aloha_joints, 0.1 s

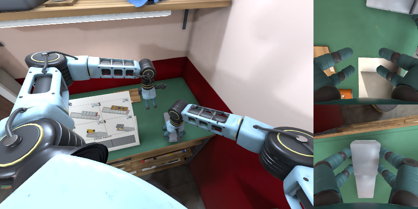R joints 80 -9 -110 71 86 -69 -46, 402 111 34, 0 0 -100, -62 78 0, 43, tips 19 -30 131, 19 29 130, -19 29 131, -19 -30 130. L joints 93 65 -105 109 -93 78 -90, 446 290 131, 0 0 -100, -69 -72 0, 39, tips 19 28 112, 19 -27 112, -19 -27 112, -19 28 112. Torso joints 731. Base. Head 31 50. Camera 119 42 626, 54 33 -77, 52 -85 0
[1.626, 1.139, -1.839, 1.902, -1.621, 1.356, -1.571, 0.35, 0.019, 0.028, 0.112, 0.019, -0.027, 0.112, -0.019, -0.027, 0.112, -0.019, 0.028, 0.112, 1.401, -0.150, -1.923, 1.241, 1.504, -1.203, -0.806, 0.38, 0.019, -0.030, 0.131, 0.019, 0.029, 0.130, -0.019, 0.029, 0.131, -0.019, -0.030, 0.130, 0.731, 0.000, 0.000, 0.000, 0.548, 0.881]

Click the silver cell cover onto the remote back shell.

[1.626, 1.140, -1.839, 1.902, -1.621, 1.356, -1.571, 0.35, 0.019, 0.028, 0.112, 0.019, -0.028, 0.112, -0.019, -0.028, 0.112, -0.019, 0.027, 0.111, 1.384, -0.162, -1.929, 1.212, 1.498, -1.194, -0.818, 0.25, 0.018, -0.002, 0.122, 0.018, -0.014, 0.106, -0.020, -0.014, 0.109, -0.020, 0.015, 0.105, 0.731, 0.000, 0.000, 0.000, 0.547, 0.880]
